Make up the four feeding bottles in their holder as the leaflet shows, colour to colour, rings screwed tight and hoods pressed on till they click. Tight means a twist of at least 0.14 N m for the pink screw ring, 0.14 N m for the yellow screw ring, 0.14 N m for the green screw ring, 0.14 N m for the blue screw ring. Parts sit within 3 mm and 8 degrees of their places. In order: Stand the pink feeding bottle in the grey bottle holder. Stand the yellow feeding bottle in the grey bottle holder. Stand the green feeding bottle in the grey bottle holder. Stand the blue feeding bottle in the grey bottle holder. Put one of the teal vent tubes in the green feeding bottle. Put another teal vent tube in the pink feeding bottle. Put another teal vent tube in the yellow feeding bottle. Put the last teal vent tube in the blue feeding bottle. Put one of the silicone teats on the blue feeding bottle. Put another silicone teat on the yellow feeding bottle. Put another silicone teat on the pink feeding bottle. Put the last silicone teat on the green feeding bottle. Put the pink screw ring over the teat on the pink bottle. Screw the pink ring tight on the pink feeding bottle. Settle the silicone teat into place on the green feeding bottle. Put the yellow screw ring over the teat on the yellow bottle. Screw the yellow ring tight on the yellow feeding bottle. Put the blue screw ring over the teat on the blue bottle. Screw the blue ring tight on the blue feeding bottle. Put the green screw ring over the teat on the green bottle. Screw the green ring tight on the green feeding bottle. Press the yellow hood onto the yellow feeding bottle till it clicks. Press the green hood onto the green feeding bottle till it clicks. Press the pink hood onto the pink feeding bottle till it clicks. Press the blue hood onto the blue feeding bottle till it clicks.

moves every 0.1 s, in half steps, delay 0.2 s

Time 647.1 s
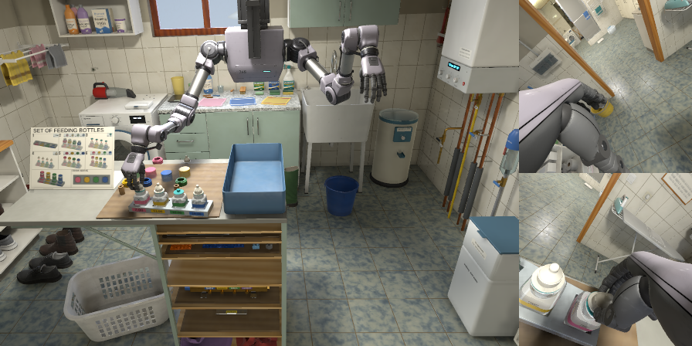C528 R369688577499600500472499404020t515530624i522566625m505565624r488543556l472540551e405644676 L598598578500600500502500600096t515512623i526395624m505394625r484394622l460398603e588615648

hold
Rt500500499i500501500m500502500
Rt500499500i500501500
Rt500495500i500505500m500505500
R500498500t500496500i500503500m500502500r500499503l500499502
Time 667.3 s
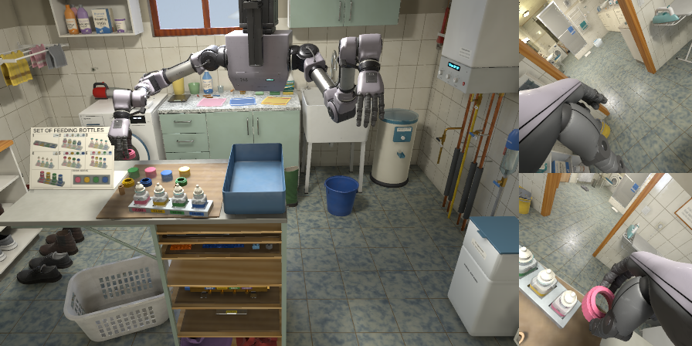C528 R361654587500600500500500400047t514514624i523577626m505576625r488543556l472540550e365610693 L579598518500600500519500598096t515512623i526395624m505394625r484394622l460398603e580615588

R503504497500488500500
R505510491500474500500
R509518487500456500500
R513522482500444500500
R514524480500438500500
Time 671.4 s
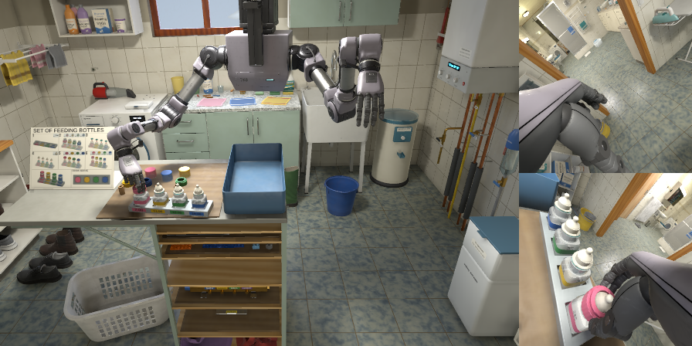C528 R369688576500600501537501407047t515514624i523577626m505576625r488543556l472540550e390644671 L578598518500600500519500598096t515512623i526395624m505394625r484394622l460398603e580615588

R500504500497606500500
R499504502499610502500t501522496
R499504502499608502500
R500502500499610502500
R499502502500608503500
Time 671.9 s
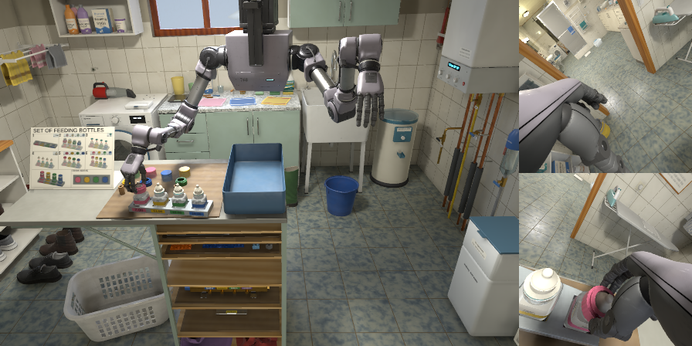C528 R369689576501600500437500422047t515514624i523576626m505576625r488543556l472540550e408656672 L578598518500600500519500598096t515512623i526395624m505394625r484394622l460398603e580615588

R497502500502608501500
R500502500502608501500
R500502500502606504500
R502502501502608504500
R500502503502610501500
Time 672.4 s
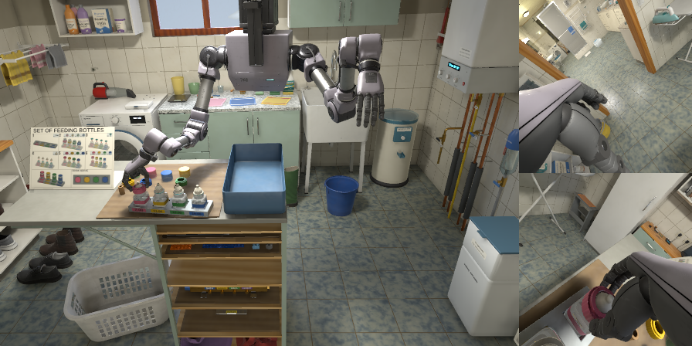C528 R368689576501600499400501496047t514514624i523576626m505576625r488543556l472540550e424656652 L579598518500600500519500598096t515512623i526395624m505394625r484394622l460398603e580615588

R499502502502610501500
R499500502502606501500t502517498i500492499m500492499
R500500503502582501500t501506500i500497500m500497500
R500500503502552501500t500499500i500501500m500500499
R502502501501512498500m500500499
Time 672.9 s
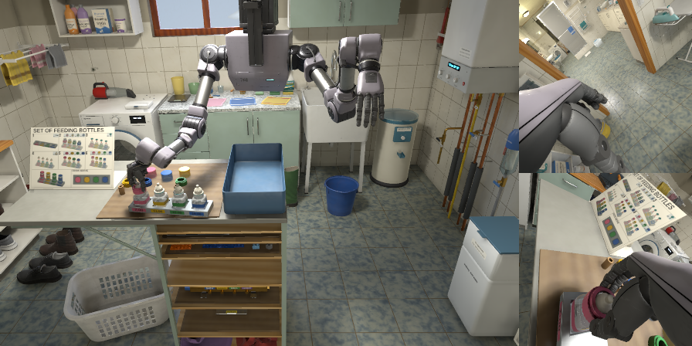C528 R368689576500600499435500576048t514513624i523577626m505576626r488543556l472540550e422643630 L578598517500600500519500598096t515512623i526395624m505394625r484394622l460398603e580615588

R503502497501474498500t501500500i500501500m500501500
R503502497500438500500t501500500i500501500m500501500
R501500498500412500500t500498500i500503500m500503500
R502500501500398500500t500494500i501508500m500508500r500499503l500499503
R500500500500396500500t500493500i501509500m500509500r500499505l500499504
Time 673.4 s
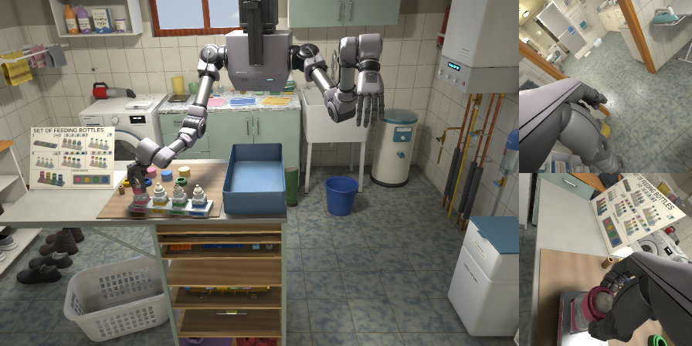C528 R369689576501600500410500545054t514510624i523580626m505579625r488543556l472540550e424648637 L579598518500600500519500598096t515512623i526395624m505394625r484394622l460398603e580615588

R500500500499396502500t501496500i501506500r500499505l500499505
R499500502499396502500t501500500r500499505l500499505
R502500501500396500500r500499505l500499504
R500498500498398499500r500499504l500499503
R500498500498396499500r500499503l500499502
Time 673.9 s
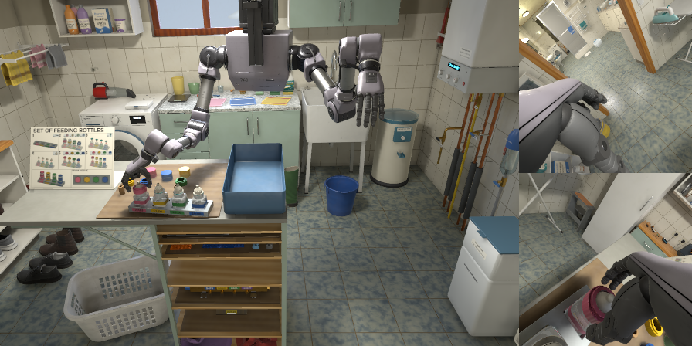C528 R369689576500600501407500463066t515506624i524587626m505587625r489541563l473538557e421658660 L579598518500600500519500598096t515512623i526395624m505394625r484394622l460398603e580615588

R499500502498394499500
R500500500498396499500
R500498500498396496500
R500498500498396496500
R497498500500398497500t500502500m500498500
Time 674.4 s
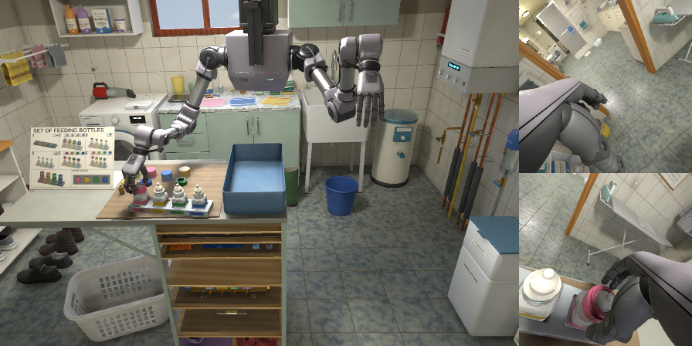C528 R369689576499600501485501401066t515506624i524587626m505587625r489540566l473537559e401652675 L579598518500600500519500598096t515512623i526395624m505394625r484394622l460398603e580615588

R499498502500398497500t500506500i500496499m500495500
R500498500501400496500t500509500i499493499m500492500
R498496499498420496500t500511500i499491500m500490500
R501496498498450496500t500504500m500495500
R502498501501488498500t500498500i500499500m500501500
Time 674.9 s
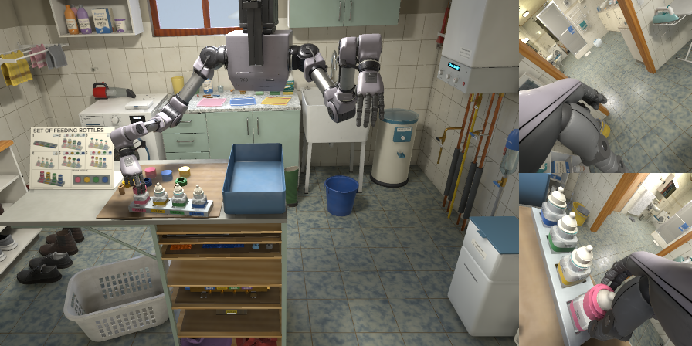C528 R369689576499600500558500419051t515514624i524581625m505580625r489540566l473537559e389642667 L578598517500600500519500598096t515512623i526395624m505394625r484394622l460398603e580615588

R500500500501526498500t500507499i500497499m500497499r500500499
R499502502501564498500t501517498i500494499m500493498r500500497l500500498
R500500500500590500500t501523496i499490499m500490498
R501500498500604500500m500490498r500500497l500500497
R501500498499604502500t502521496i499488499m500488498r500500497
